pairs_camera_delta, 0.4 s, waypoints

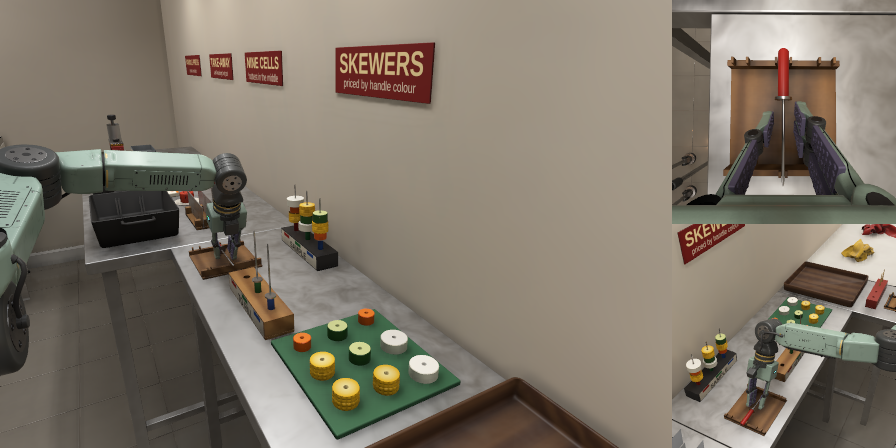R -286 68 1124, -20 73 65, 87 -17 46, 26. Camera 489, 0 -94 -35

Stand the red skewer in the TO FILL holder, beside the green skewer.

position x=+0 y=+0 z=+0 grip=-26
